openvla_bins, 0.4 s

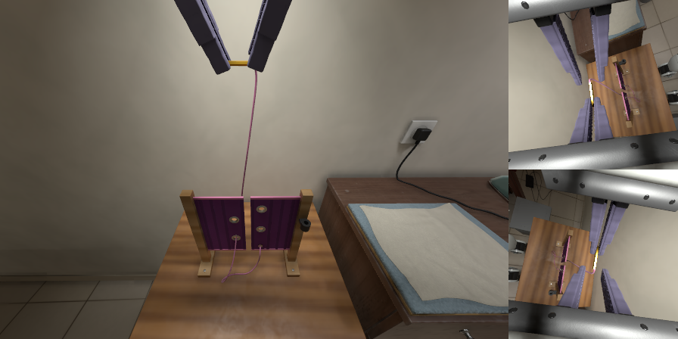R 5 -173 254, -34 54 77, 1 -82 58, 32. L -52 -169 265, 35 55 76, -4 82 -57, 5. Base. Head 0 35. Camera 1375, 0 -82 -58

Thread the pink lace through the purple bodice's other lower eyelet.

117 127 130 129 126 125 64 128 124 124 130 122 124 0 128 128 128 128 128
